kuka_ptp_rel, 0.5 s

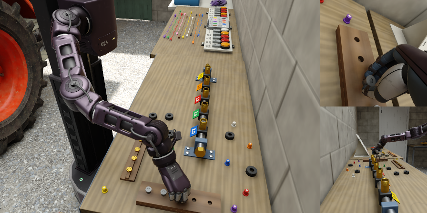R joints 60 43 -62 53 46 -52 39, 641 -384 877, 0 0 -100, 91 -41 0, 10, tips 12 25 104, 20 49 106, 5 47 106, -9 34 55, -18 33 50. Torso joints 699. Base. Camera 784 -764 1495, -38 71 -60, 88 48 0

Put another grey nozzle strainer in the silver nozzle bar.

GRIP(0.0)
SET_thumb({thumb_x 0.0, thumb_y 5.4, thumb_z -0.9})
SET_index({index_x -1.0, index_y -4.5, index_z -1.0})
SET_middle({middle_x 0.1, middle_y -0.5, middle_z -1.9})
SET_ring({ring_x 0.0, ring_y 0.0, ring_z -1.9})
SET_little({little_x 0.8, little_y 0.0, little_z -2.1})
